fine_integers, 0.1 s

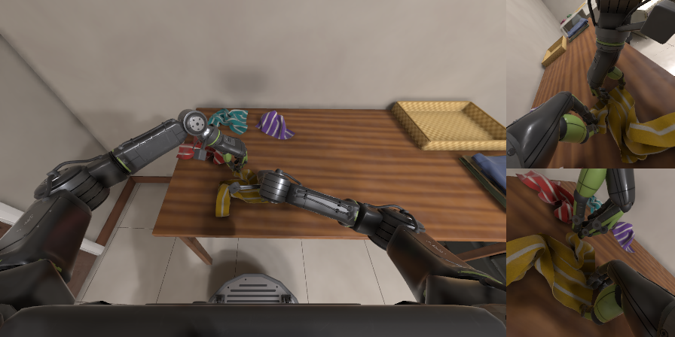R 436 -34 776, -1 0 -100, 100 3 -1, 37, tips 15 20 124, 21 72 126, 4 73 125, -13 73 122, -28 75 109. L 499 60 842, -1 0 -100, -13 99 0, 0, tips 16 -39 125, 21 -53 126, 8 -51 125, -13 -47 122, -28 -49 110. Base. Head 0 52. Camera 97 1 1350, 62 0 -79, 0 -100 0
43600,-3407,77567,-21831,-22493,155,3711,1490,2022,12422,2095,7210,12559,398,7255,12538,-1256,7304,12202,-2774,7542,10915,49860,6013,84164,2009,-31222,-59,0,1602,-3932,12507,2146,-5271,12637,850,-5140,12539,-1263,-4682,12200,-2795,-4945,10958,0,0,0,-1,9060

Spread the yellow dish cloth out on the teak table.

43450,-3473,77144,-21982,-22655,-184,3827,1540,2008,12479,2095,7291,12528,400,7337,12525,-1261,7310,12199,-2766,7549,10912,49898,5997,84145,2013,-31216,-57,0,2225,-8556,9632,1833,-2378,11110,487,-3887,11772,-1261,-4750,12197,-2788,-4941,10958,-2,1,0,19,9049
